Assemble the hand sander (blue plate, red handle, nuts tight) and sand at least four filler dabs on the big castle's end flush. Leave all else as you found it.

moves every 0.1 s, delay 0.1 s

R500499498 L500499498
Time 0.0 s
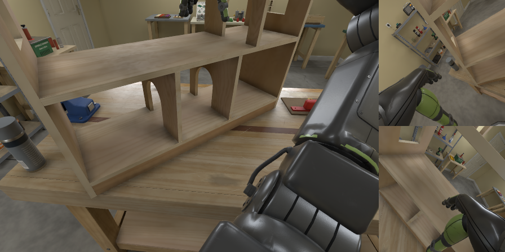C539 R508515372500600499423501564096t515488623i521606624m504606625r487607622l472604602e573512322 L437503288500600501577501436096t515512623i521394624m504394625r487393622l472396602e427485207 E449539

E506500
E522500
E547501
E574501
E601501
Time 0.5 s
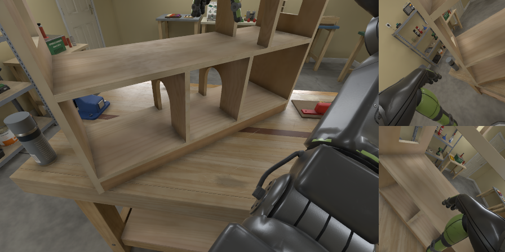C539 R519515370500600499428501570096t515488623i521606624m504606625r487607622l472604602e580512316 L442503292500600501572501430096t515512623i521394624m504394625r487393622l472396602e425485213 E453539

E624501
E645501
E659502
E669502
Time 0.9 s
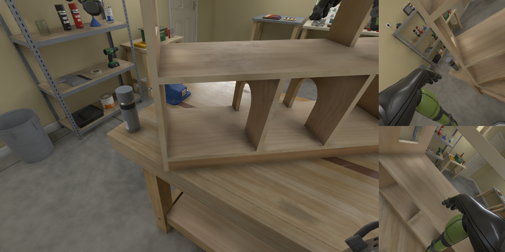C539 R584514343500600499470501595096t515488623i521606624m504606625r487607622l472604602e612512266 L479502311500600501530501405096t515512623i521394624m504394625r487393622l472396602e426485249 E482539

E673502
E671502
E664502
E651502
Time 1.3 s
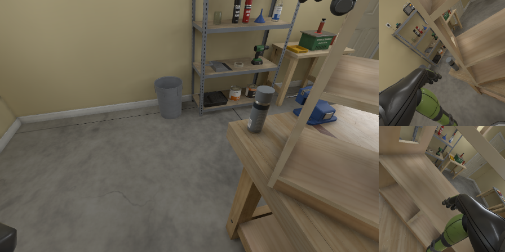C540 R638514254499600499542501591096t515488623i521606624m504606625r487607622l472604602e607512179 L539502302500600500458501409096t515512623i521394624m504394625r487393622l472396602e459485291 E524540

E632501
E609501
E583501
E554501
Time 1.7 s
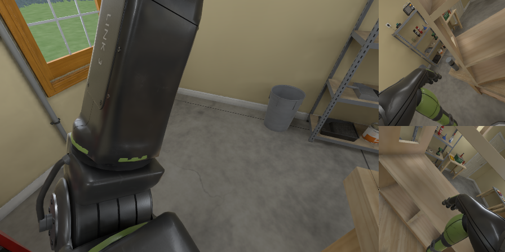C540 R628514169499600500587501550096t515488623i521606624m504606625r487607622l472604602e559512125 L574502264501600500413501450096t515512623i521394624m504394625r487393622l472396602e502484302 E559540

hold
hold
hold
hold
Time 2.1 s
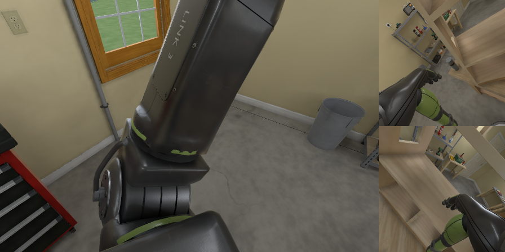C540 R615514146499600500594501533096t515488623i521606624m504606625r487607622l472604602e539512115 L579502250501600500406501467096t515512623i521394624m504394625r487393622l472396602e515484300 E570540

hold
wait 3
B500503497
B500507494
B501511491
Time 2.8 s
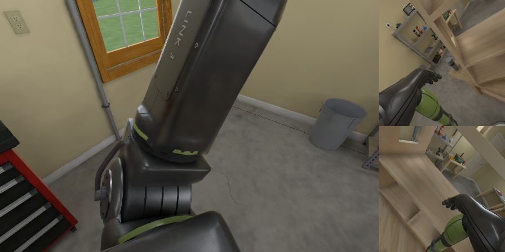C540 R614514145499600501594501533096t515488623i521606624m504606625r487607622l472604602e538512116 L579502249501600500406501467096t515512623i521394624m504394625r487393622l472396602e515484300 E570540

B501515488
B501518485
B501521483
B502525480
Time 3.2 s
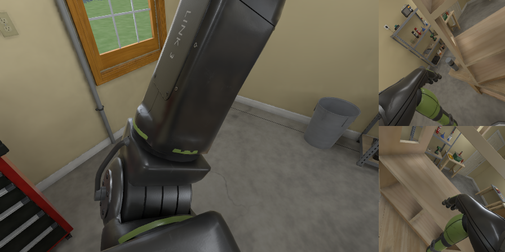C540 R614514146499600500594501533096t515488623i521606624m504606625r487607622l472604602e538511116 L579502250501600500406501467096t515512623i521394624m504394625r487393622l472396602e515484301 E570540

B502528476
B503531474
B503535471
B503538468
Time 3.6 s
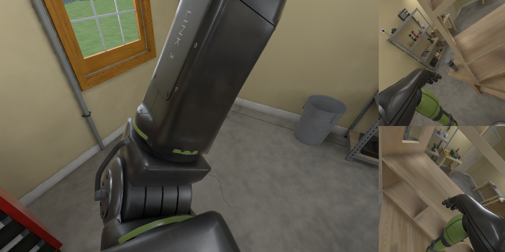C540 R614514146499600501594501533096t515488623i521606624m504606625r487607622l472604602e538512116 L579502250501600500406501467096t515512623i521394624m504394625r487393622l472396602e515484301 E570540

R499498503 B503541466
B504544464
B504548461
B505550458
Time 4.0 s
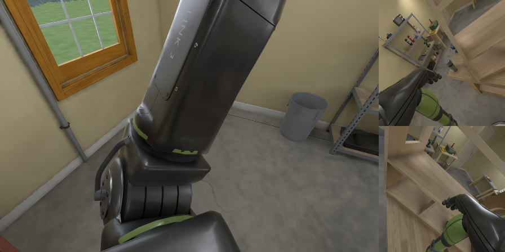C540 R614514146499600500594501533096t515488623i521606624m504606625r487607622l472604602e538512116 L579502250501600500406501467096t515512623i521394624m504394625r487393622l472396602e515484301 E570540

B505553456
B505554455
B505557453
B506559450
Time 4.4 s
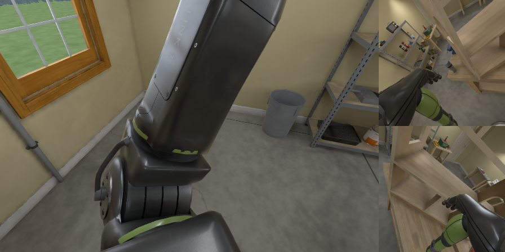C540 R614514146499600500594501533096t515488623i521606624m504606625r487607622l472604602e538512115 L579502250501600500406501467096t515512623i521394624m504394625r487393622l472396602e515484300 E570540

B506562448
B507564446
L500500503 B507566445
B507568444
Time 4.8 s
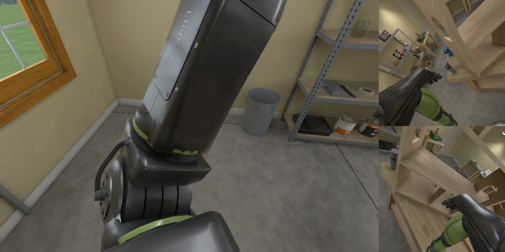C540 R614514146499600501594501533096t515488623i521606624m504606625r487607622l472604602e538512116 L579502250501600500406501467096t515512623i521394624m504394625r487393622l472396602e515484301 E570540

B507569443
B508571441
B508571440
B508572440
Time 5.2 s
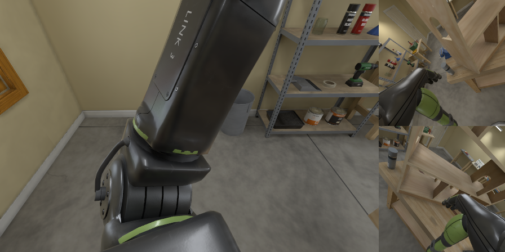C540 R614514146499600500594501533096t515488623i521606624m504606625r487607622l472604602e539512116 L579502250501600500406501467096t515512623i521394624m504394625r487393622l472396602e516484300 E570540

B508574438
B508575438
B508575437
B508575438
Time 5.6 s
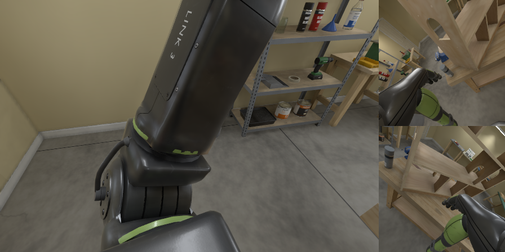C540 R614514146499600501594501533096t515488623i521606624m504606625r487607622l472604602e538512116 L579502250501600500406501467096t515512623i521394624m504394625r487393622l472396602e515485301 E570540

B509576437
B509575437
B508575437
B508576436
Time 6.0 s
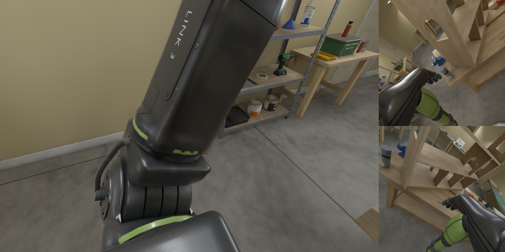C540 R614514145499600500594501533096t515488623i521606624m504606625r487607622l472604602e539512115 L579502250501600500406501467096t515512623i521394624m504394625r487393622l472396602e516484300 E570540

B508576437
B508574438
B508574439
B508572440
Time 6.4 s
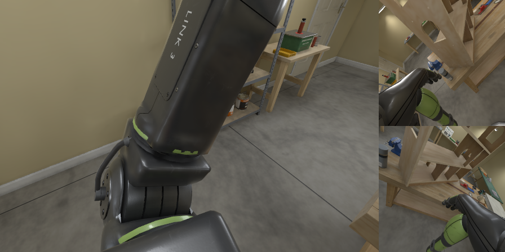C540 R614514145499600501594501533096t515488623i521606624m504606625r487607622l472604602e539512115 L579502250501600500406501467096t515512623i521394624m504394625r487393622l472396602e516484300 E570540

B508570441
B508569442
B507568444
B507567444
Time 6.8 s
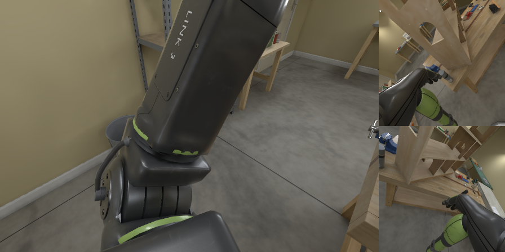C540 R614514145499600500594501533096t515488623i521606624m504606625r487607622l472604602e539512115 L579502249501600500406501467096t515512623i521394624m504394625r487393622l472396602e516484299 E570540

B507565445
B506562448
B506561450
B506559451
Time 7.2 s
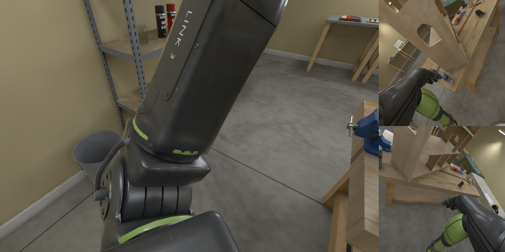C540 R614514145499600500594501533096t515488623i521606624m504606625r487607622l472604602e539512115 L579502249501600500406501467096t515512623i521394624m504394625r487393622l472396602e516484299 E570540

B505556453
B505554455
B505551458
B504549459
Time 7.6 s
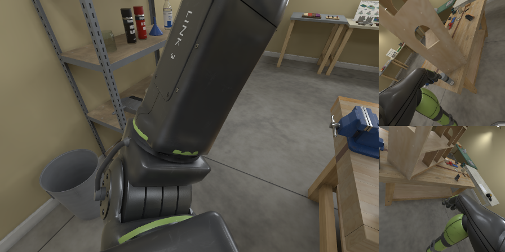C540 R615514145499600500594501533096t515488623i521606624m504606625r487607622l472604602e539512115 L579502249501600500406501467096t515512623i521394624m504394625r487393622l472396602e516484299 E570540

B504546461
B504544464
B503541467
B503537469
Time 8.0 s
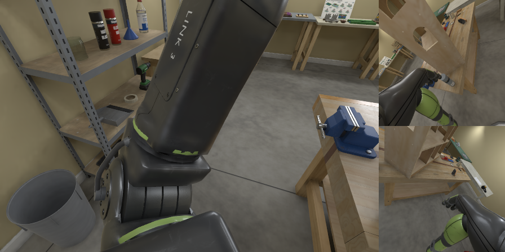C540 R614514145499600500594501533096t515488623i521606624m504606625r487607622l472604602e539512115 L579502249501600500406501467096t515512623i521394624m504394625r487393622l472396602e516484300 E570540

B503533472
B502531474
B502527478
B502523480
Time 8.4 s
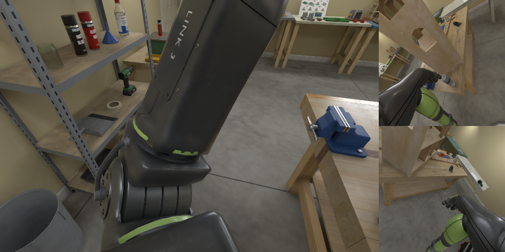C540 R615514145499600500594501533096t515488623i521606624m504606625r487607622l472604602e538512115 L579502249501600500406501467096t515512623i521394624m504394625r487393622l472396602e516484299 E570540

B501520483
B501517486
B501513490
B501509492
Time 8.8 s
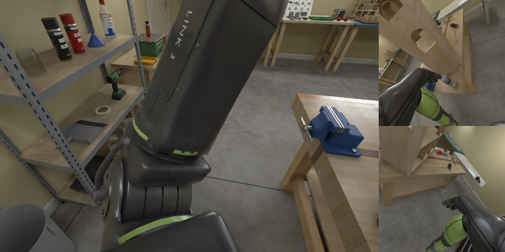C540 R615514145499600500594501533096t515488623i521606624m504606625r487607622l472604602e538512115 L579502249501600500406501467096t515512623i521394624m504394625r487393622l472396602e516484299 E570540

B500506495
hold
B501504499
B502510498
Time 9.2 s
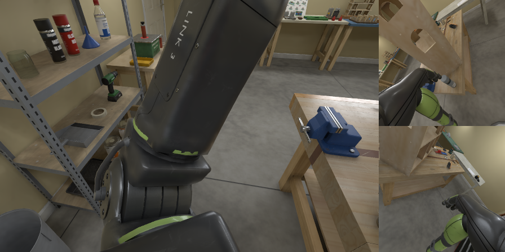C540 R615514145499600500594501533096t515488623i521606624m504606625r487607622l472604602e538512115 L579502249501600500406500467096t515512623i521394624m504394625r487393622l472396602e515484299 E570540

B504519496
B505527494
B507535492
B509541491
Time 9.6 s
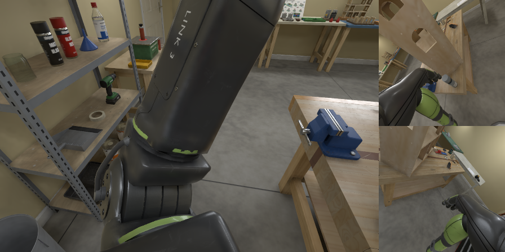C540 R614514146499600501594501533096t515488623i521606624m504606625r487607622l472604602e538511117 L579502250501600500406501467096t515512623i521394624m504394625r487393622l472396602e515485303 E570540

B510547490
B511552488
B512556487
B513561486
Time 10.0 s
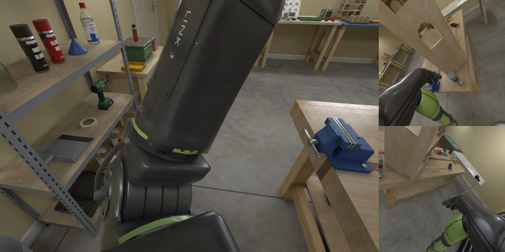C540 R614514146499600500594501533096t515488623i521606624m504606625r487607622l472604602e538511116 L579502250501600500406501467096t515512623i521394624m504394625r487393622l472396602e515485301 E570540

B513565486
B514567485
B515568485
B515569484
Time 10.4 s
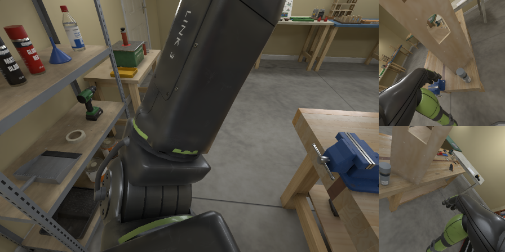C540 R614514146499600500594501533096t515488623i521606624m504606625r487607622l472604602e538511116 L579502250501600500406501467096t515512623i521394624m504394625r487393622l472396602e515485301 E570540

B514568484
B514568485
B514566486
B514563486
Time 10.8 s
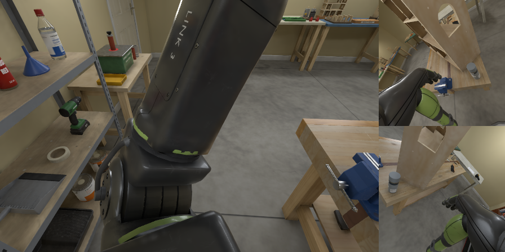C540 R614514145499600500594501533096t515488623i521606624m504606625r487607622l472604602e538512115 L579502249501600500406501467096t515512623i521394624m504394625r487393622l472396602e515484300 E570540

B513560486
B511554488
B510550489
B509544490
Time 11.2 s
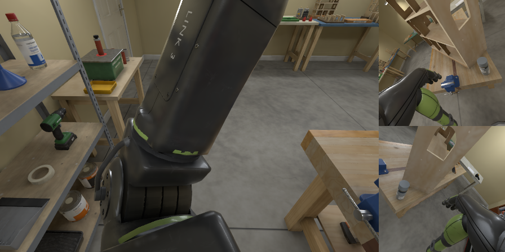C540 R615514145499600500594501533096t515488623i521606624m504606625r487607622l472604602e538512114 L579502249501600500406500467096t515512623i521394624m504394625r487393622l472396602e516484299 E570540

B508537491
B507530493
B505523495
B503516497
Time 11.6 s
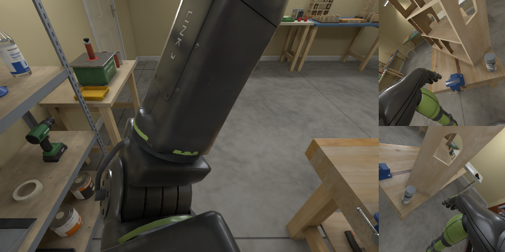C540 R615514145499600500594501533096t515488623i521606624m504606625r487607622l472604602e539512114 L579502249501600500406501467096t515512623i521394624m504394625r487393622l472396602e516484299 E570540

B501508498
B501504499
B502505499
B504512498
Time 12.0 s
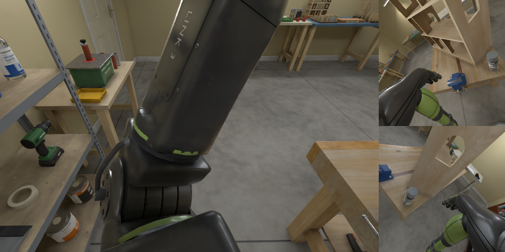C540 R614514145499600500594501533096t515488623i521606624m504606625r487607622l472604602e538512114 L579502249501600500406500467096t515512623i521394624m504394625r487393622l472396602e516484299 E570540

B506519497
B509525496
B511531495
B513536494
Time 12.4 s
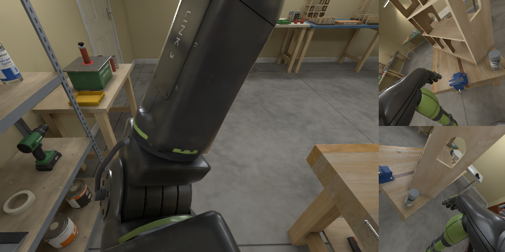C540 R614514146499600501594501533096t515488623i521606624m504606625r487607622l472604602e538511117 L579502250501600500406501467096t515512623i521394624m504394625r487393622l472396602e515485302 E570540

B514541493
B516545492
B518550491
B519554490
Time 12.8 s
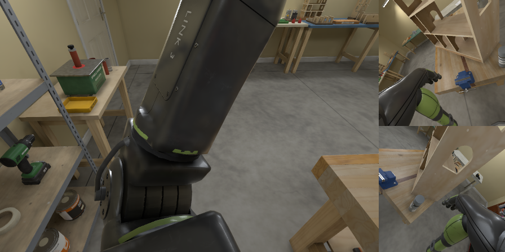C540 R614514146499600501594501533096t515488623i521606624m504606625r487607622l472604602e538512116 L579502250501600500406501467096t515512623i521394624m504394625r487393622l472396602e515484301 E570540

B520558490
B522561490
B523564489
B523566488
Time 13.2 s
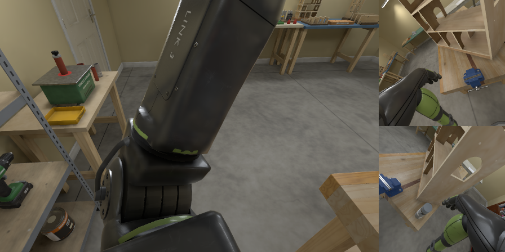C540 R614514146499600500594501533096t515488623i521606624m504606625r487607622l472604602e538511116 L579502250501600500406501467096t515512623i521394624m504394625r487393622l472396602e515485301 E570540

B524567488
B524568488
B524568488
B524568488
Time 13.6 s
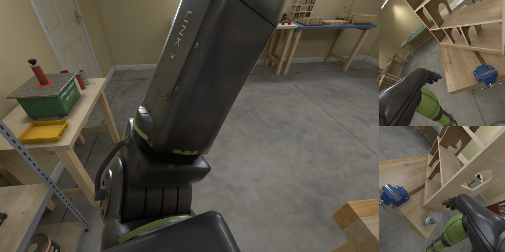C540 R614514145499600500594501533096t515488623i521606624m504606625r487607622l472604602e538512115 L579502250501600500406501467096t515512623i521394624m504394625r487393622l472396602e515484300 E570540

B524567489
B524566489
B524565489
B522562489
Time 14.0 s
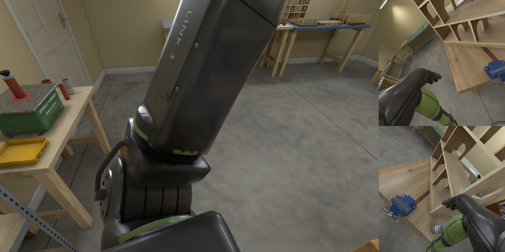C540 R614514145499600500594501533096t515488623i521606624m504606625r487607622l472604602e538512115 L579502249501600500406501467096t515512623i521394624m504394625r487393622l472396602e516484300 E570540

B521559489
B520557490
B518553491
B516548492
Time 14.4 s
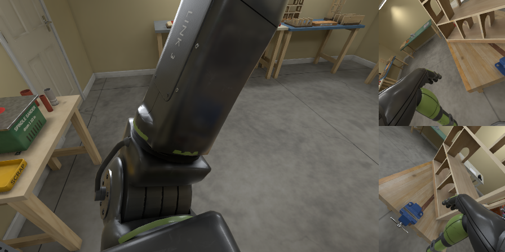C540 R615514145499600500594501533096t515488623i521606624m504606625r487607622l472604602e538512115 L579502249501600500406500467096t515512623i521394624m504394625r487393622l472396602e516484299 E570540

B515543492
B514538493
B512533494
B509527496
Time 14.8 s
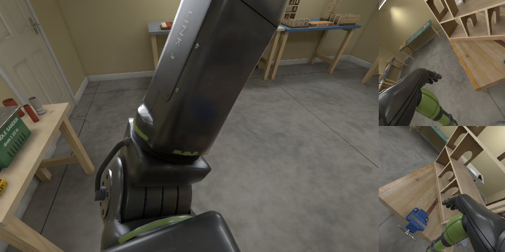C540 R615514145499600500594501533096t515488623i521606624m504606625r487607622l472604602e538512114 L579502249501600500406500467096t515512623i521394624m504394625r487393622l472396602e516484299 E570540

B507522496
B505515497
B504509498
hold
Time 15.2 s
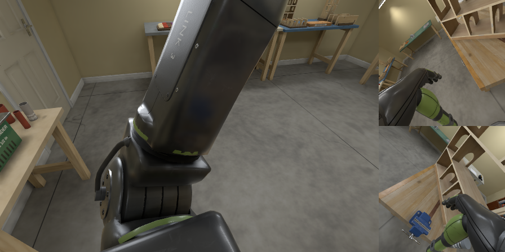C540 R614514145499600500594501533096t515488623i521606624m504606625r487607622l472604602e538512114 L579502249501600500406500467096t515512623i521394624m504394625r487393622l472396602e515484298 E570540

B503503500
B508506499
B514511498
B520515497
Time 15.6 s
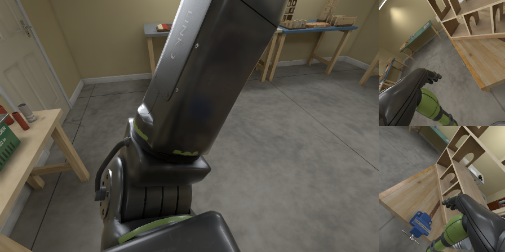C540 R615514145499600501594501533096t515488623i521606624m504606625r487607622l472604602e539512116 L579502249501600500406501467096t515512623i521394624m504394625r487393622l472396602e516485301 E570540

B525520496
B530524495
B535527495
B539529494
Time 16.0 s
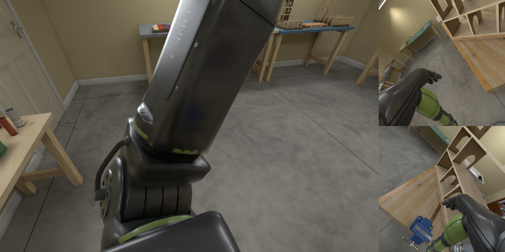C540 R614514146499600500594501533096t515488623i521606624m504606625r487607622l472604602e539511116 L579502250501600500406501467096t515512623i521394624m504394625r487393622l472396602e516485301 E570540

B543532493
B547535492
B550538492
B552540492
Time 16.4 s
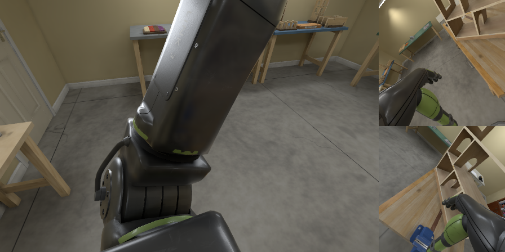C540 R614514146499600501594501533096t515488623i521606624m504606625r487607622l472604602e539512116 L579502250501600500406501467096t515512623i521394624m504394625r487393622l472396602e516485301 E570540

B555542492
B556543492
B557544491
B557543491
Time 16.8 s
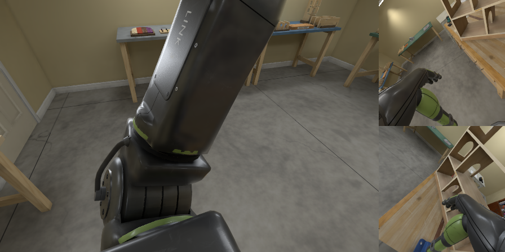C540 R614514146499600500594501533096t515488623i521606624m504606625r487607622l472604602e538512115 L579502250501600500406501467096t515512623i521394624m504394625r487393622l472396602e516484300 E570540

B557543491
B556543491
B555542491
B553540492
